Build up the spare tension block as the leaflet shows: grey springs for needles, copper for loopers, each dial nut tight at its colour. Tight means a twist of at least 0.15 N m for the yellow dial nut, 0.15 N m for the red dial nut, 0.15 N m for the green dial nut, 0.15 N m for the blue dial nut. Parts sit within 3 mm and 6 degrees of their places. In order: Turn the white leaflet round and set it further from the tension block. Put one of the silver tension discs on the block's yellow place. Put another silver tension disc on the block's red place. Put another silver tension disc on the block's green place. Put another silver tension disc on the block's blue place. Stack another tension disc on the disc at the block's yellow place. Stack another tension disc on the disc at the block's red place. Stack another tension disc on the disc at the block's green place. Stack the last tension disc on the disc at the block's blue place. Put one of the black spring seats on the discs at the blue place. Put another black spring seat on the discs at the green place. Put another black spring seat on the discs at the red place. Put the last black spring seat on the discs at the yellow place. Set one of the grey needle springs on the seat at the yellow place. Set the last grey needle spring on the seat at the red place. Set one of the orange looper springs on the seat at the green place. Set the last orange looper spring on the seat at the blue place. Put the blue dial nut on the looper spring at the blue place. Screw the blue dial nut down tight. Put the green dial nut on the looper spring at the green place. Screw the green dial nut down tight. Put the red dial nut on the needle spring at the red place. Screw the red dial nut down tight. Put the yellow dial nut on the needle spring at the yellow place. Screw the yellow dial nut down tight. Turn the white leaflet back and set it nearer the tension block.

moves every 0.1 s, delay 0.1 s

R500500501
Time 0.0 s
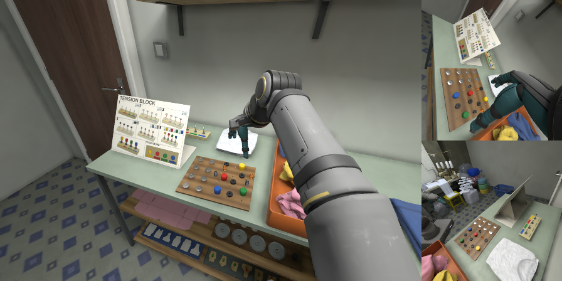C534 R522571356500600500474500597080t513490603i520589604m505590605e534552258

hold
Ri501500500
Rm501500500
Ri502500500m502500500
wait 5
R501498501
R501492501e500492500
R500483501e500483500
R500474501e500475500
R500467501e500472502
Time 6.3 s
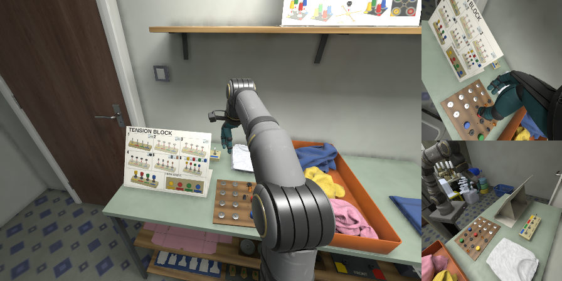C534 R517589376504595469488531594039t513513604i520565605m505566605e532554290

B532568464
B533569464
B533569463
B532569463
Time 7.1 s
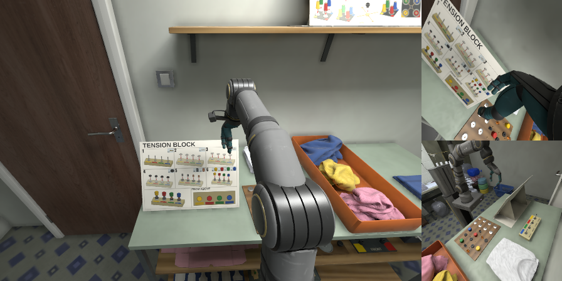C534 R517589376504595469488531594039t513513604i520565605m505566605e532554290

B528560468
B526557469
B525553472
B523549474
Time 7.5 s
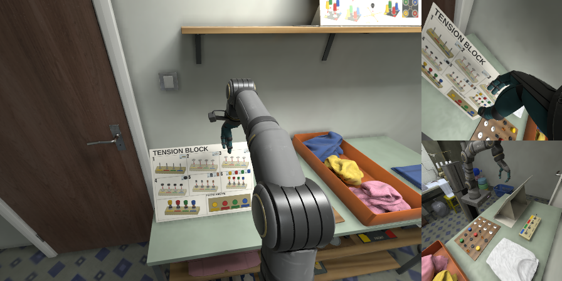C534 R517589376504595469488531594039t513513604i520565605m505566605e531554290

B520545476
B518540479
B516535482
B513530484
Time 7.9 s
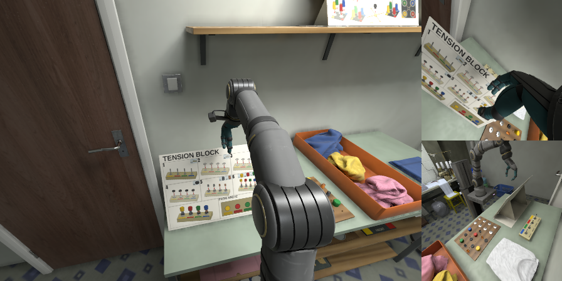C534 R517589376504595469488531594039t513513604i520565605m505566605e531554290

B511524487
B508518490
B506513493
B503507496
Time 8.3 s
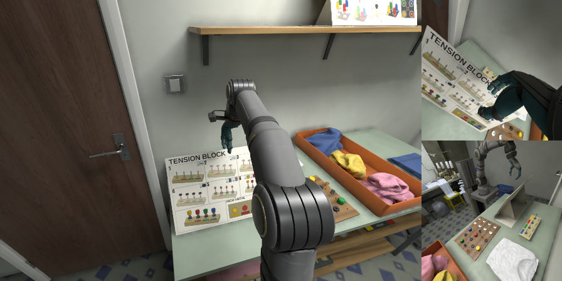C534 R517589376504595469488531594039t513513604i520565605m505566605e529554290

hold
hold
R497501511500498500500
R491502522500496500500
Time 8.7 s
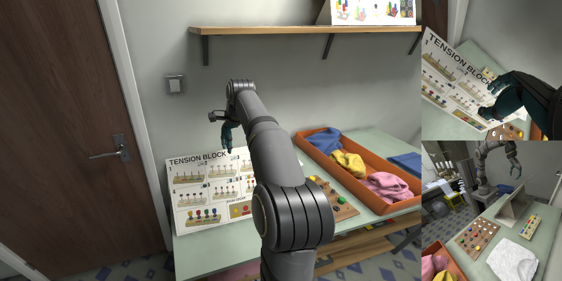C534 R517589376504595469488531594039t513513604i520565605m505566605e528554290

R487503533500494500500
R486504538500493500500
R486505537501492500500
R487507533501493500500
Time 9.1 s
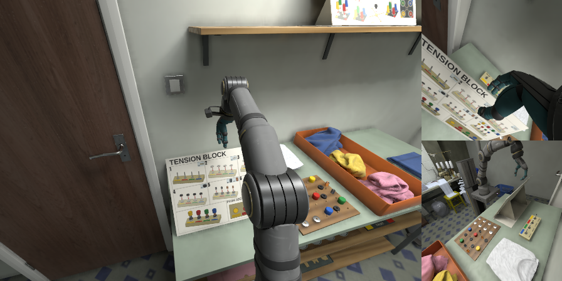C534 R513590386506595469482532593039t513513604i520565605m505566605e527558300

R491511523501494500500
R495514514500496501500
R498511506
hold
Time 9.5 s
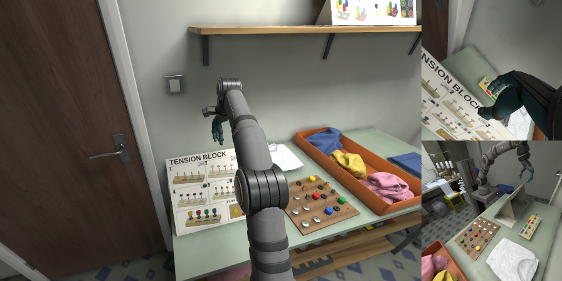C534 R510593394508595470476531592039t513513604i520565605m505566605e525564310

hold
hold
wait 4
R503509495t500505500i500495500m500496500
R505519491
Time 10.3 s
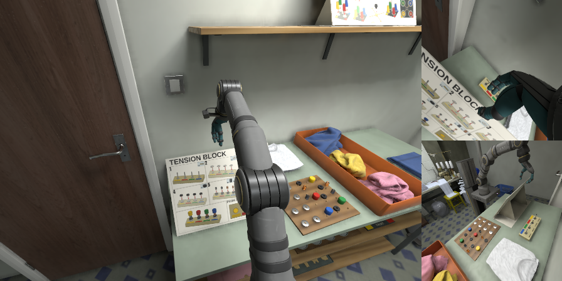C534 R510594394507595470475531592039t513513604i520565605m505566605e525565311

R506527487m500496500
R505530487500501500500t500503500i500496500m500496500
R503527490t500503500m500496500
R502522493t500506499
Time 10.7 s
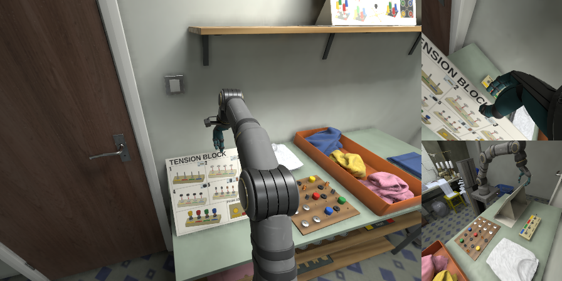C534 R511600391507595470475531592030t513518604i520560605m505561605e526560304

R501513496t500500501
R501507498t500504500i500498500m500498500
Rt501512497i499493498m500494498
Rt500499500i500501500m500500501
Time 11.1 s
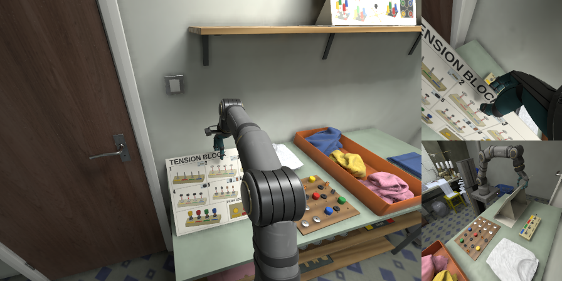C534 R512607389507595470476531592024t513521604i520557605m505558605e527559302

Rt500496501i500502501m500502501
hold
Rt500503500i500496500m500495500
Rt500505500i500494500m500495500
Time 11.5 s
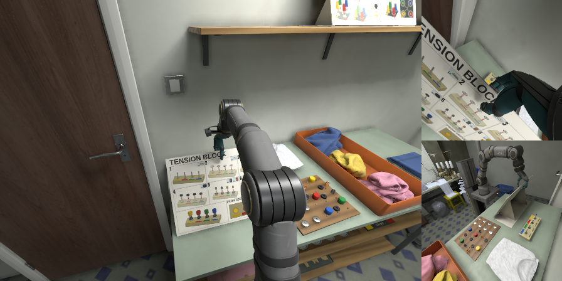C534 R512608389507595470476531592022t513522604i520557606m505557605e527559302

Rt500505500m500495500
Rt500504500i500495500m500495500
Rt500504500i500494500m500495500
Rt500504500i500494500m500495500
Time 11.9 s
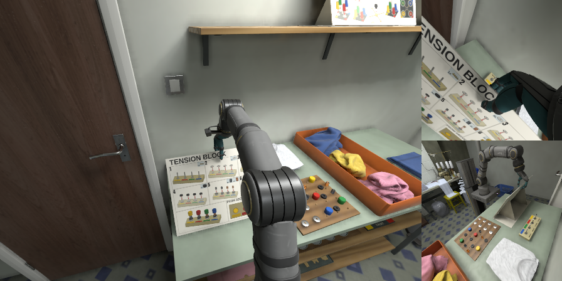C534 R512608389507595470476531592011t513527604i520551606m505551605e527559302

Rt499504500i500494500m500495500
Rt499504500i500494500m500495500
Rt500505500i500499499m500495499
Rt500501500i500497499m500499499
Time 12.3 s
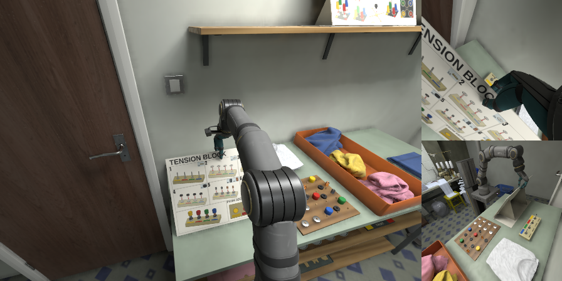C534 R512608389507595470476531592001t513531605i520545606m505545606e527559302

Rt501510496i498493497m500496497
Rt502519492i498490496m499493496
Rt503525488i497489495m499491495
Ri497490495
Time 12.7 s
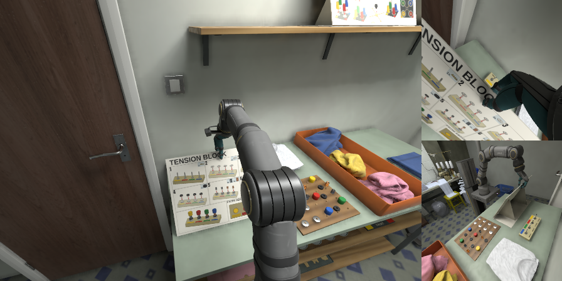C534 R512608389507595470476531592000t512531605i521542605m505542604e527559302

R501499499501500500500t503523489m500493496
R502497496502500500500t503523489
R502495492504500501500t503522490i496489495
R503492487506500502500
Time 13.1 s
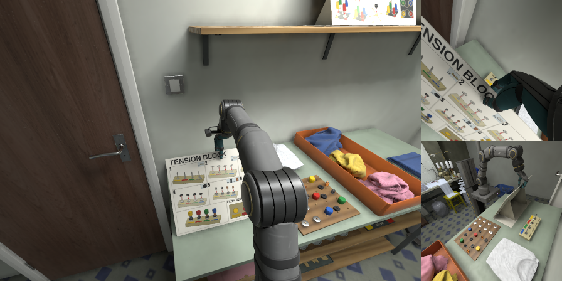C534 R512608388507595470476531592000t513533604i521543606m507543605e527558301

R505490482508500502500
R507488477510500503500
R508487474511500503500
R508487472511500503500
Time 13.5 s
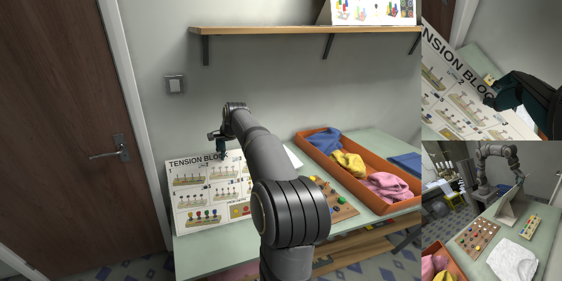C534 R513604382505598480476521595000t513533604i521543606m507543605e528554292

R507486474511500503500
R506485477509500503500
R505484482507500502500
R504484488504500501500
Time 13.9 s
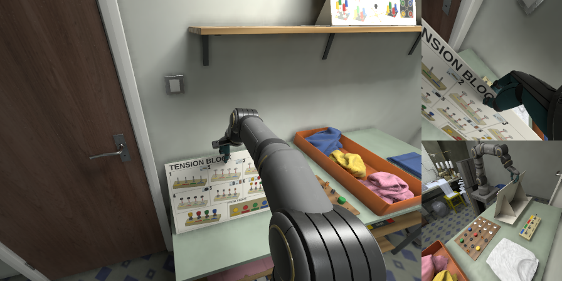C534 R515600374502600492475508597000t513533604i521543606m507543605e531551277

R502484494
R501485498
R501488500500500500500
R501492500
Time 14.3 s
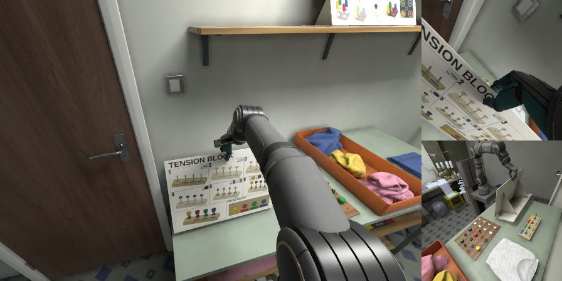C534 R516595372501600495475506597000t513533604i521543605m507544605e531550272

hold
hold
hold
hold
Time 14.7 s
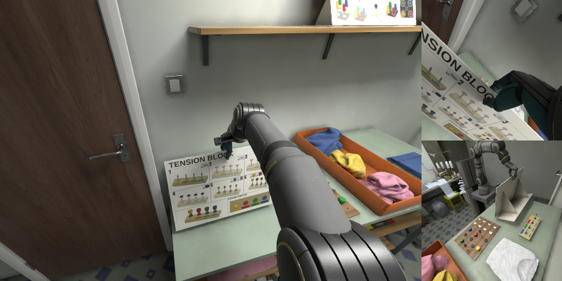C534 R516594372501600495475505597000t513533604i521543605m507544605e531550272

hold
R499500501t504522490m497491495
hold
hold
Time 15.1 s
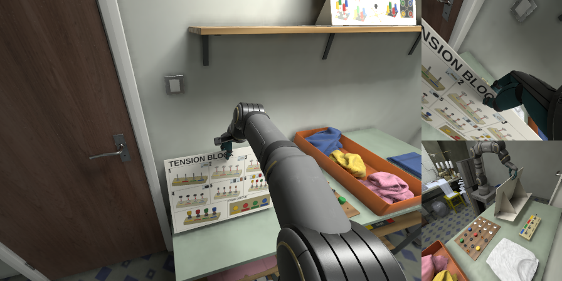C534 R516594372501600495475505597000t513533604i521543605m506544605e531550272

hold
hold
R497497499500499500500
R493496498500498500500
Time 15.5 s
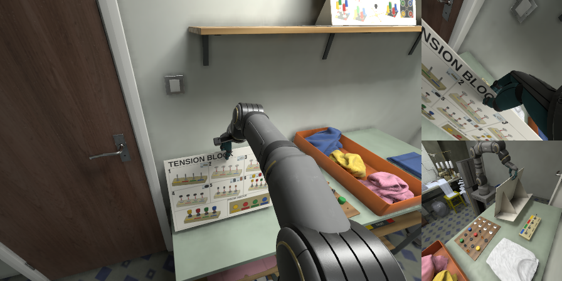C534 R516594372501600495475505597000t513533604i521543606m506544605e531550272

R487493496500495500500
R483491494500493500500
R478489493500489501500
R475489492500485501500
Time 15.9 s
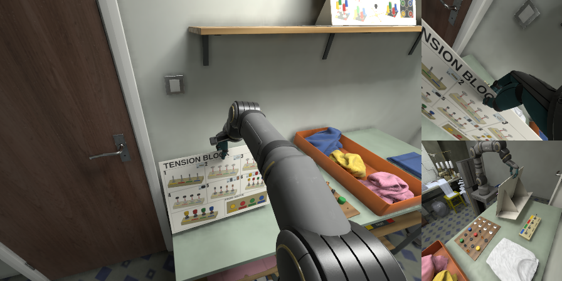C534 R511593370502600495470505595000t513533604i521543606m506544605e531550271

R472492491500481501500
R472496491500477500500
R473498491500475500500
R475499492500474500500
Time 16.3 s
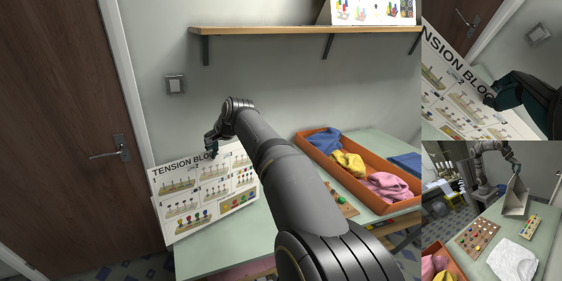C534 R504590368502600495453505588000t513533604i521543606m506544605e531550272

R479499493500475500500
R483499494500475500500
R488499496500474500500
R492499498500474501500
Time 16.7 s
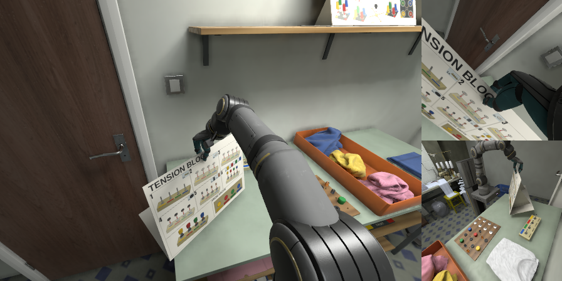C534 R495590365504600497427505569000t513533604i521543606m506544605e530551274

R496499499500474501500
R498499500500475501500t504522489m499492496
R500499500500475500500
R501499501499475500500
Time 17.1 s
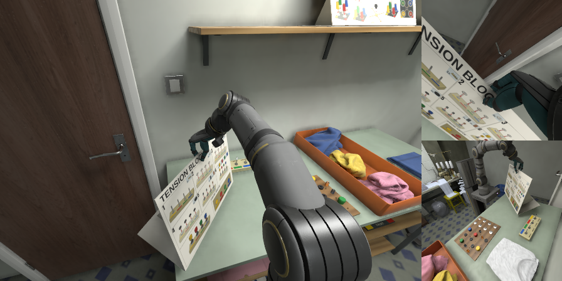C534 R494590365504600498411505544000t513533604i521543606m506544605e530551279

R501499500499474500500
R501500501500474500500
R500499500500474500500
R500499500500475500500
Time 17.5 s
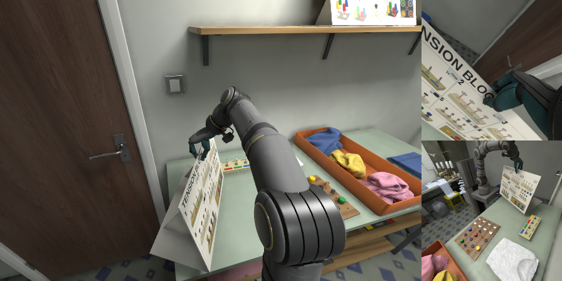C534 R494590365505600499402505517000t514534604i521543606m506544605e528552286

R500499500500477500500
R501499500500479500500
R501499500500482500500
R501501500499485500500
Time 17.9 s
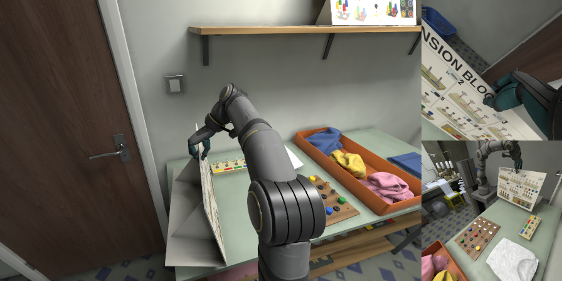C534 R494590365505600501401505490000t514534604i521543606m506544605e528555293

R503507501499489500500
R506514502500492500500
R507519502500495500500
R507520502500496500500
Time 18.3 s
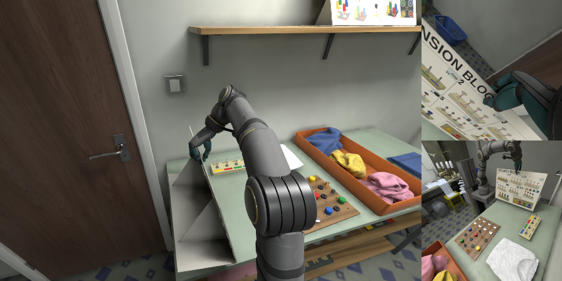C534 R495593365505600501403505478000t514534604i521543606m506544605e527556297

R503518501500498499500
R498515500500499498500
R490512497501500496500
R483510495502500494500
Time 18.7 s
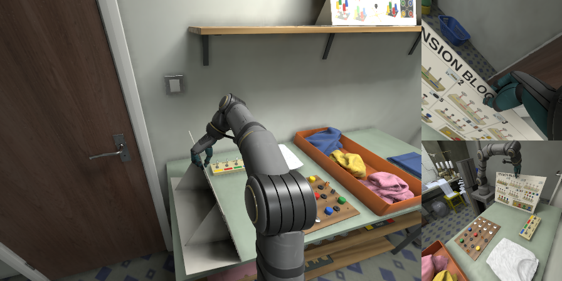C534 R496599365506600501403506475000t513534604i521543606m506544605e527556297

R476509493503500491500i495488495
R472509493503500490500
R470510492503500489500
R470510492503500489500
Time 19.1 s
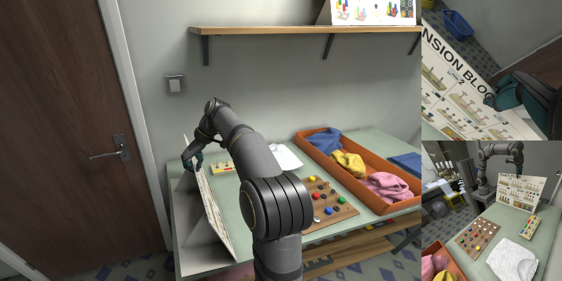C534 R488603363516599504404516475000t513534604i516544606m506544605e525556296

R473510493503500490500
R477509494502500492500t504521490i501486494
R483508496502500494500
R488506497501500496500
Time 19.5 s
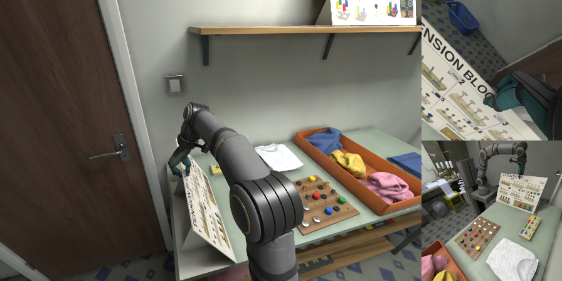C534 R480606361526596507407527476000t513534604i515544606m506544605e522556295

R493503498501501497500i503488495m499491495
hold
Rt503522490
Ri496488494
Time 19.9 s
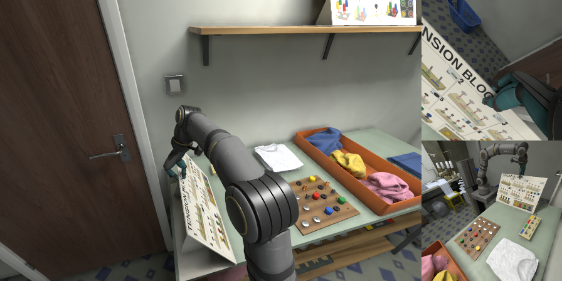C534 R477608360530595508408531477000t515533604i522543606m507543605e520557296

hold
Ri494487494
R500500500t501512496i497493498m498495498
Rt500499500i501500500m500499500
Ri501501500m500501500
R501500501t500499500i501502500m501502500
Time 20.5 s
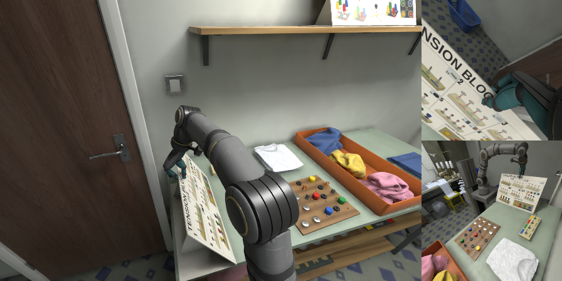C534 R477608360530595508408531477000t515531605i522543606m507544605e520556295

Rt500499499i500502499m501503499
Rt500499499i501505500m501503499
Rt499492500i500512499m500509500
Rt499487500i499518498m500514501
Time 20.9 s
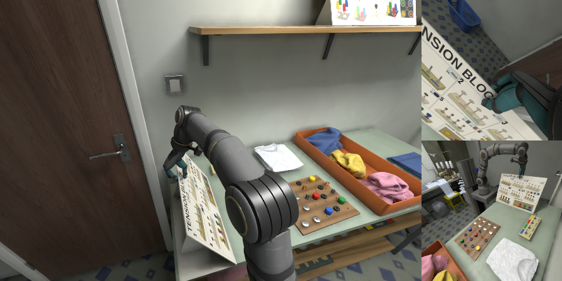C534 R477608360530595508408531477005t515529604i523547606m508547604e520556295

Rt498486501i497517499m499515501
Rt499492500i498510500m498510500
Ri499503501m498505500
hold
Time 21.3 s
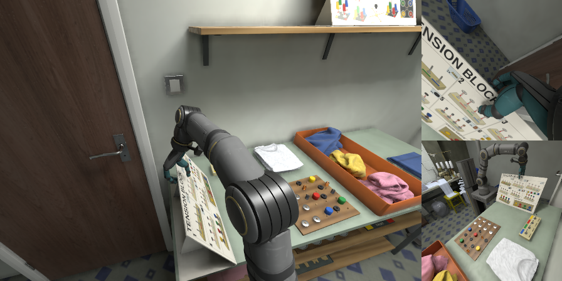C534 R477608361530595508408531477035t513516604i520564605m506563605e520556296

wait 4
R499496500
R497489499
R495481499
R493475498
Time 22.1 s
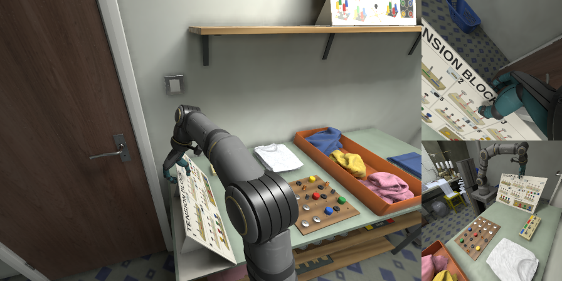C534 R477607360530595508408531477036t513515604i520564605m505564605e520557296

R492473498
R493474498
R495479499
hold
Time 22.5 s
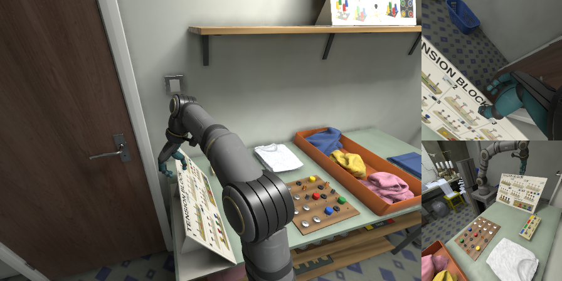C534 R474598360530595508408531477036t513515604i520564605m505564605e519557296

R499495500
R500498500
hold
hold
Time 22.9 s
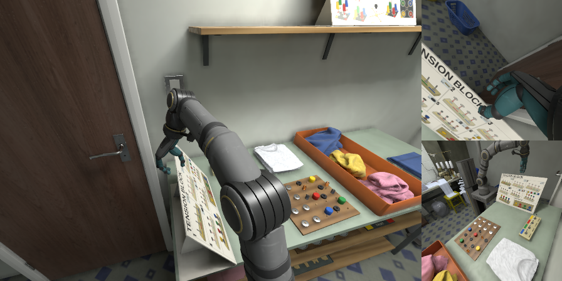C534 R473595359530595508408531477036t513515604i520564605m505564605e518558297

R510501508
R520503517
R532505526500504501500
R538506531501508501500
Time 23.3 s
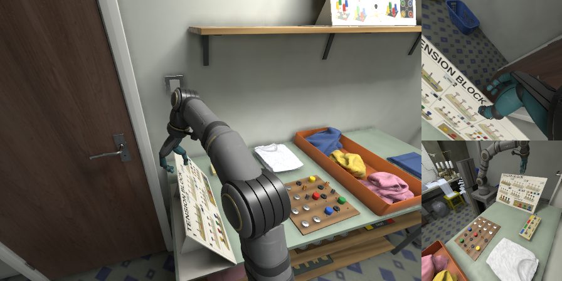C534 R477596362530595508408531477036t513515604i520564605m505564605e519558298

R543506534502515502500
R546506535503519502500
R547506535503523502500
R548506533503524502500
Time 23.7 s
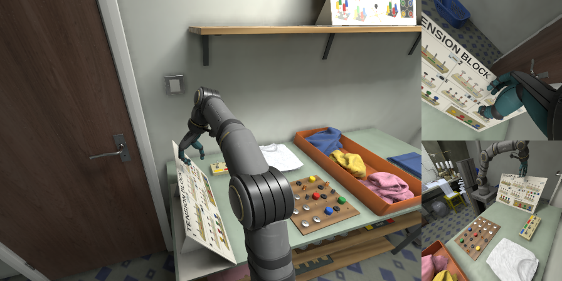C534 R490598373529596505405529493036t513515604i520564605m505564605e522559301

R549506532504524502500
R551505530504524502500
R552505528504525502500
R552504526504525503500
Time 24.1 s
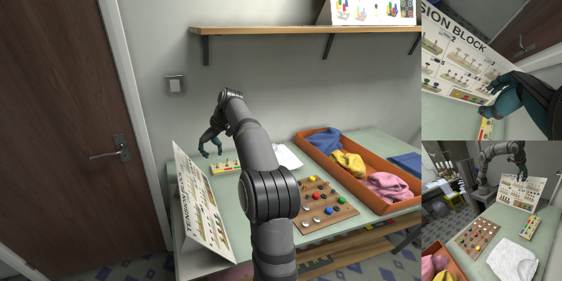C534 R506600383527596500406527520036t513515604i520564605m505564605e526560303

R553504524504525503500
R554503521504524502500
R556503518503524502500
R557502514503524502500
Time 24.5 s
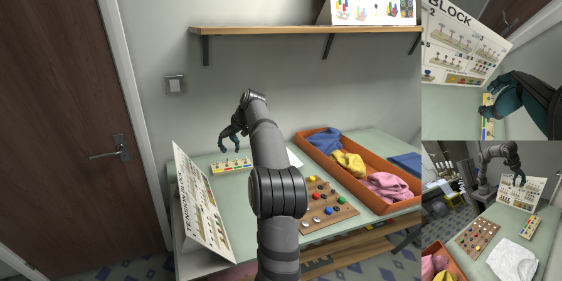C534 R524601390524597497415523547036t513515604i520564605m505564605e530560305

R558502510503525502500
R558501505504524502500
R558502500504525502500
R558504497504524502500
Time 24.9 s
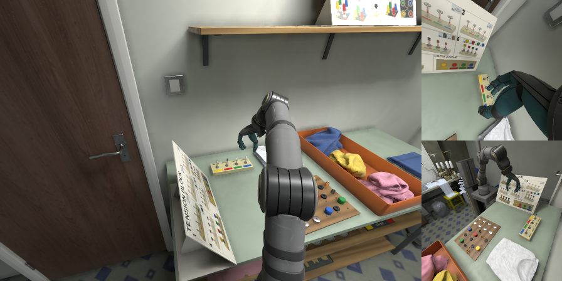C534 R542602393520598494430518569036t513515604i520564605m505564605e534560305

R557507493504524502500
R556510490503524503500
R554514486503525503500
R552517483503525502500
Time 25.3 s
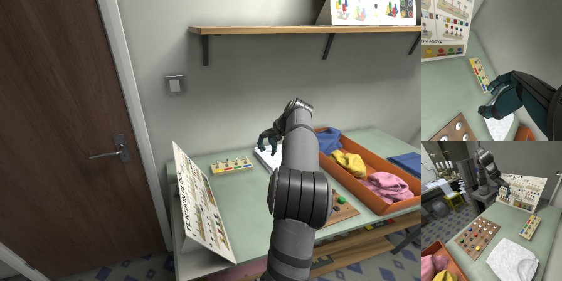C534 R559604391516598493449514585036t513515604i520564605m505564605e538559301

R550520480504525502500
R548522478504524502500
R546525476503524502500
R544527473503524502500
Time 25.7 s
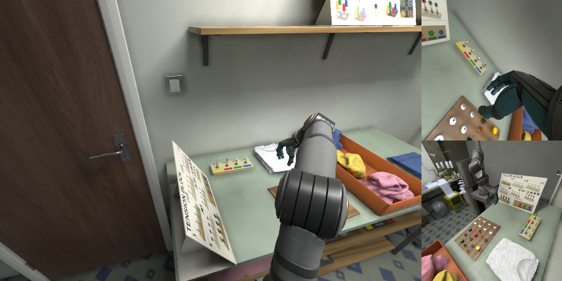C534 R577611384510599494478509597036t513515604i520564605m505564605e539557297

R541529472503524502500
R539530470503525502500
R538531470503525502500
R537531469503525502500
